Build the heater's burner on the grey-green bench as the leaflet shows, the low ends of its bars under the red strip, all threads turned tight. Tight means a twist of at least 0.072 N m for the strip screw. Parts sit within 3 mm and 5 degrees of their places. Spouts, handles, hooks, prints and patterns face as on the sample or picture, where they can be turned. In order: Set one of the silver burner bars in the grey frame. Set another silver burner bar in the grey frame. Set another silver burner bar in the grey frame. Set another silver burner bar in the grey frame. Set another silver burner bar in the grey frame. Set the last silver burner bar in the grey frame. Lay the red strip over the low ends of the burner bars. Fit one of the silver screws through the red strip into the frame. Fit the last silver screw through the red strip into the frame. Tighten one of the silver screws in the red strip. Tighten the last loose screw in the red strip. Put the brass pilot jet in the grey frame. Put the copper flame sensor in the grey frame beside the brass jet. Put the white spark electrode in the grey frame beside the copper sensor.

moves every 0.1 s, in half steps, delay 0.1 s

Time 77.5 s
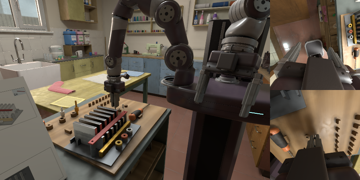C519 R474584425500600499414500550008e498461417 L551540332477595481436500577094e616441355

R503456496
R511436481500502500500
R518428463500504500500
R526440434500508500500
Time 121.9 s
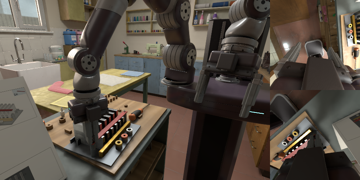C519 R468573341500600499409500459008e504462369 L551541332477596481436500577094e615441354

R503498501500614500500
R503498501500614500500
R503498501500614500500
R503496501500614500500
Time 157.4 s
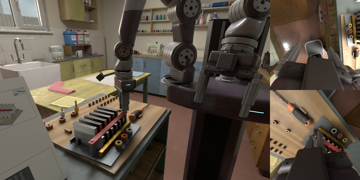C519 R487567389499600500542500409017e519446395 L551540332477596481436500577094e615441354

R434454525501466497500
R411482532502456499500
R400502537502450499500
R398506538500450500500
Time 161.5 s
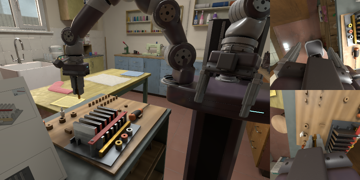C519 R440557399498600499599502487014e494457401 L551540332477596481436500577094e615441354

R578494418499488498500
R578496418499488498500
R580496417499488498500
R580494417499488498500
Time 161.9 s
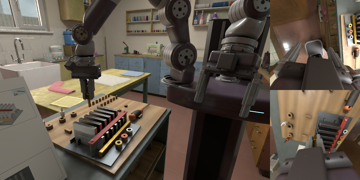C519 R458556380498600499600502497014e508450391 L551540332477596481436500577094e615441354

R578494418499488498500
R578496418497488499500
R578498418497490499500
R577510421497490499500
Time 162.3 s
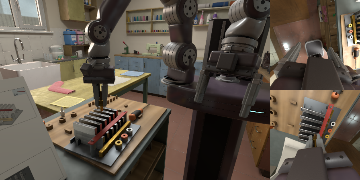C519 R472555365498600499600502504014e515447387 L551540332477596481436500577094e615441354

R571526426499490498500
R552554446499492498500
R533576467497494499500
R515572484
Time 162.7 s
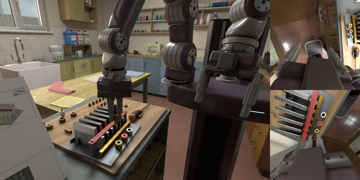C519 R485566351499600499599501510014e516451377 L551540332477595481436500577094e615441355

R506554495
R504528500
hold
hold
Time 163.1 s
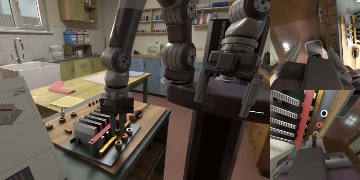C519 R486573350499600498599502511014e513455373 L551541332477596481436500577094e615441355

hold
hold
R502500499502500499500
R502504499504500498500
R502508499
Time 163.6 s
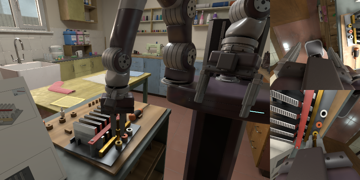C519 R486574350499600499599501511014e512455372 L551540332477596481436500577094e615441354

R503512501
R503518501
R503522501
R501526502500500500500
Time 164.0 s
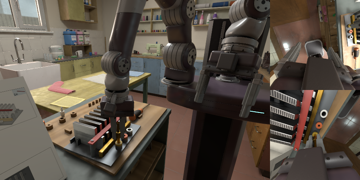C519 R486577350500600500599500511014e510458370 L551540332477595481436500577094e615441354

R500522500
R503514501
hold
hold
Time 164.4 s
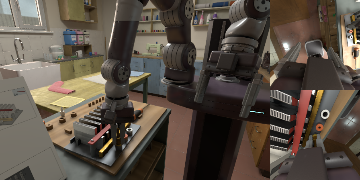C519 R486581350500600500599500510014e509460369 L551540332477596481436500577094e615441354

hold
R503500501499500498514
hold
hold
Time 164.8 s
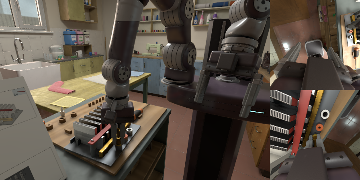C519 R486581350500600499599500511014e508460369 L551541332477596481436500577094e615441354

hold
hold
hold
hold
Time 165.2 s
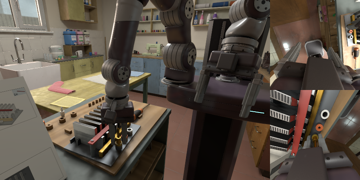C519 R486581350500600499599500511028e508460369 L551541332477596481436500577094e615441354

hold
hold
hold
hold
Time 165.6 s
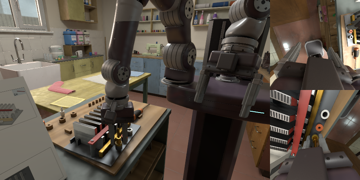C519 R486581350500600499599500511028e508460369 L551540332477596481436500577094e615441355

hold
hold
hold
R500480500
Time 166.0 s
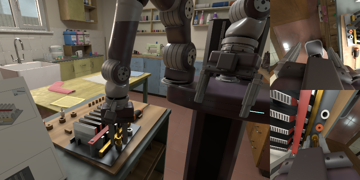C519 R486581350500600499599500511028e508460369 L551540332477596481436500577094e615441354

R500458500501500502500
R501432502
R500416504
R486408507502494499500
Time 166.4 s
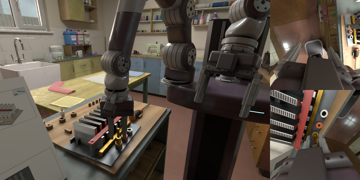C519 R486571350499600499599501511028e515452375 L551541332477596481436500577094e615441354

R467414514503486501500
R438442523504476503500
R415474530504468503500
R403498533506464504500
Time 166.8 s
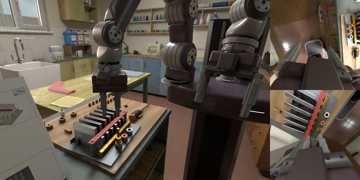C519 R477556354498600500597502523028e516448381 L551540332477595481436500577094e615441354

R400510537506462504500
R402512536504460505500
R402512536505462506500
R402512536505462506500
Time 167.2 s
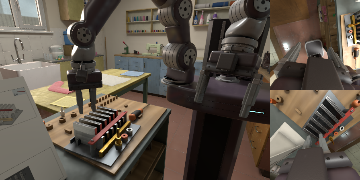C519 R455558361496600502587503549028e503454381 L551541332477595481436500577094e615441355

R402512536505462506500
R402512536507462505500
R400512537507462505500
R401512539506462504500
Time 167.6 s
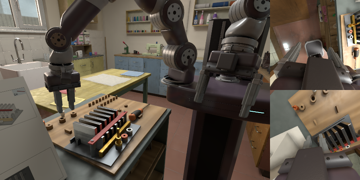C519 R434560368492600504570503571028e491463383 L551540332477595481436500577094e615441354

R403512538506462504500
R408516535507464505500
R417520531507468505500
R445528520504478505500
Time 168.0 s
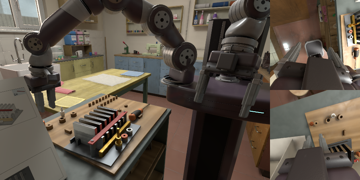C519 R414564375488599506549501587028e479475385 L551540332477595481436500577094e615441354

R474532510502490504500
R494522505
hold
R503498501
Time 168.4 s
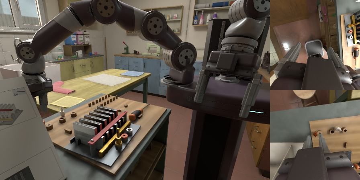C519 R408569377487599506543500590028e477479386 L551541332477596481436500577094e615441355

hold
hold
R504514500500498500500
R506530499497496499500
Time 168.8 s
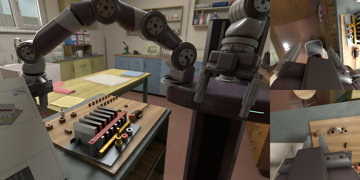C519 R408570377486599506542500591028e476480385 L551540332477596481436500577094e615441354

R506540499
R503542501
R503540501
R503532501
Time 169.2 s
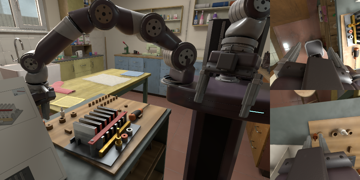C519 R409579377487599505541501591028e474485385 L551541332477596481436500577094e615441355

R504518500
hold
R503498501
R503498501500500500472
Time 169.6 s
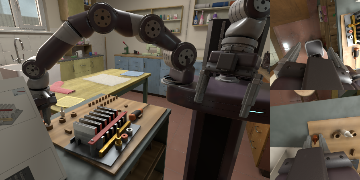C519 R409582377487599505541501591028e474486385 L551541332477596481436500577094e615441355

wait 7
R503496501
hold
hold
hold
R503476501
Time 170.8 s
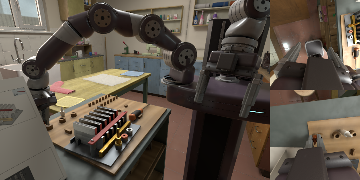C519 R409582377487599505541501591017e474486385 L551541332477596481436500577094e615441354

R503450501
R507422501
R515406499
R539406494500502500500
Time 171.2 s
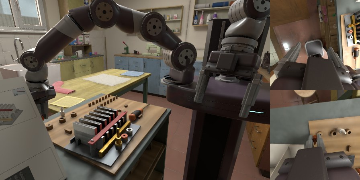C519 R410570377486599505541501591017e478477386 L551541332477596481436500577094e615441354

R565418489500504500500
R592446483502506499500
R608472479501506497500
R613488477499506498500
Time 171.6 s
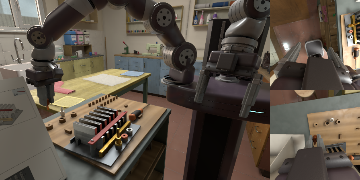C519 R424556374486599506544501590017e492461385 L551541332477596481436500577094e615441354

R613494477499506498500
R616494478499506498500
R616494478499506498500
R615494476498506496500
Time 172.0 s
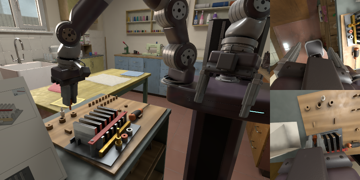C519 R448555369486599506548502588017e507452385 L551541332477596481436500577094e615441354

R613494477500506496500e561466497 Le500502500
R613496477501506497500
R613498477499506498500
R611508478
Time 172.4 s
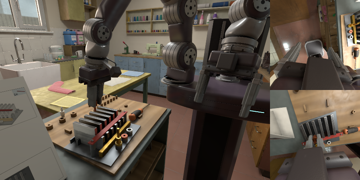C519 R471554365487599507552501586017e521445385 L551540332477596481436500577094e615441355

R603524479499504498500
R579554484498504496500
R550578489
R524574495
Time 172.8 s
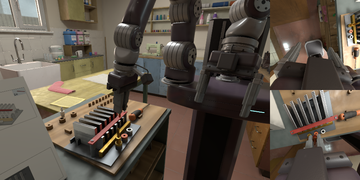C519 R489562361488599507554501584017e523448381 L551540332477595481436500577094e615441355

R510554497
R504528498
hold
hold
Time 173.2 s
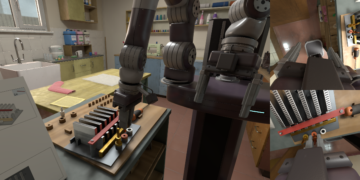C519 R491572360488599507554501584017e520452377 L551540332477596481436500577094e615441355

R503498501
hold
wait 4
R500500500
R498500501
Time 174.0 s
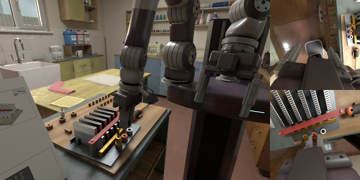C519 R491572360488599507554501584017e520452377 L551540332477596481436500577094e615441355

hold
hold
R502498499
hold
R500500496500502500500
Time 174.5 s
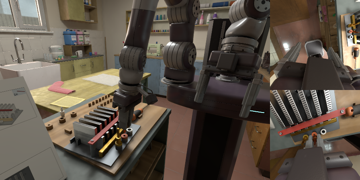C519 R491572360488599507554501584017e520452377 L551540332477595481436500577094e615441355

R499502494503504501500
R500508496
R502514499
R502520499
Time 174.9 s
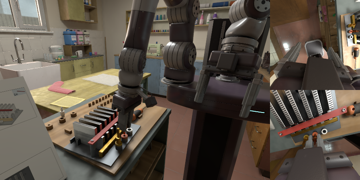C519 R490574359488599508556500583017e519453375 L551540332477595481436500577094e615441355

R503522501e484514485 Le500502500
R502524499
R503522501
R503514501
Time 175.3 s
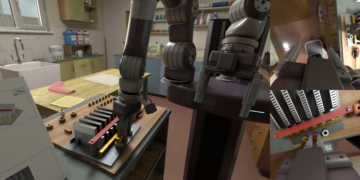C519 R490580359488599508556500583017e516458372 L551541332477596481436500577094e616441355

hold
hold
R502498499499500498500
hold
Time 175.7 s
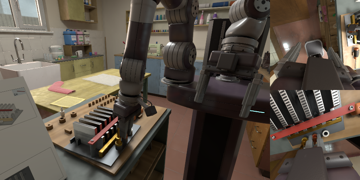C519 R490580359488599508556500583017e515458372 L551540332477596481436500577094e616441355

hold
R503500501500500500510
hold
hold
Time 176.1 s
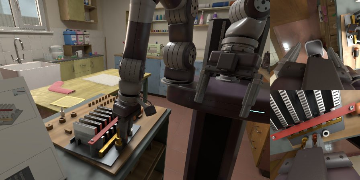C519 R490580359488599508556500583027e515458372 L551540332477595481436500577094e616441355

hold
hold
hold
hold
R502476499
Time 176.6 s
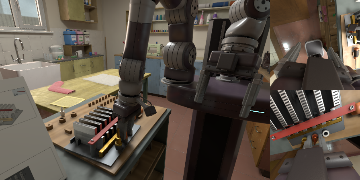C519 R490580359489599508556500583027e515458372 L551540332477596481436500577094e616441355

R500452500501500502500
R495428504
R486414511501502502504
R459424526500504500500
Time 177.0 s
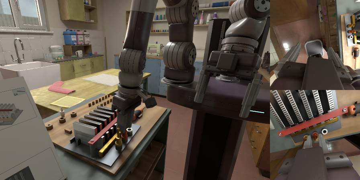C519 R490569360488599508556500583027e521449378 L551541332477596481436500577094e615441355

R430448540500506500500
R413478551502508499500
R406498554503508501500
R403506556503508501500
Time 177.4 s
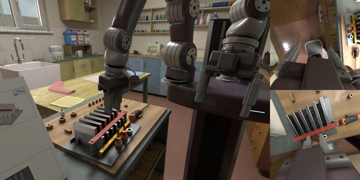C519 R477560367489599508559500581031e518447384 L551540332477595481436500577094e616441355

R403506558501508502500
R405506557502508504500
R405506557502508504500
R405506557504508503500
